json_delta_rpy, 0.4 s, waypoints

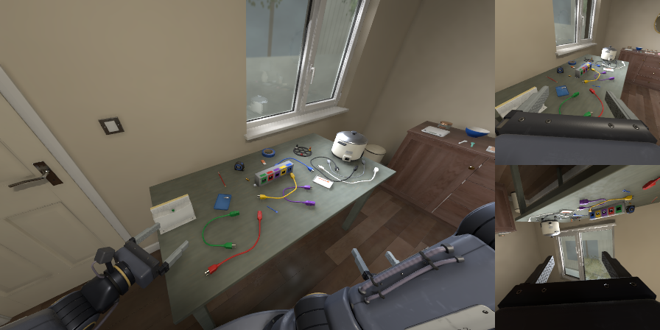R 156 -483 236, 90 -40 -18, 41 91 2, 93. L 384 101 308, 67 -72 -20, -74 -67 -3, 110. Base. Camera 52 -29 773, 76 -27 -59, -33 -94 0

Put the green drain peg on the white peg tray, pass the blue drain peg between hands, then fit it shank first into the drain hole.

{"right": {"position": {"x": 125.3, "y": 21.5, "z": -60.6}, "rotation": {"roll": 5.5, "pitch": 13.6, "yaw": 24.0}, "grip": 0.63}, "left": {"position": {"x": 102.5, "y": 5.4, "z": -67.5}, "rotation": {"roll": 8.2, "pitch": 9.3, "yaw": 25.8}, "grip": 0.89}}
